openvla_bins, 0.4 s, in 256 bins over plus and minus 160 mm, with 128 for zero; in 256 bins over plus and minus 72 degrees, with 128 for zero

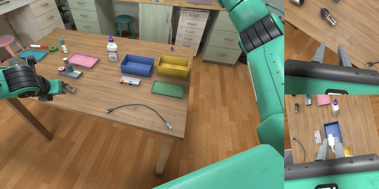R 63 -404 608, -53 40 75, 31 -72 61, 15. L -351 -9 616, -8 13 99, 99 -11 9, 32. Camera 577, 0 -67 -74

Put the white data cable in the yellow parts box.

119 133 124 128 128 128 1 128 128 128 128 128 128 74
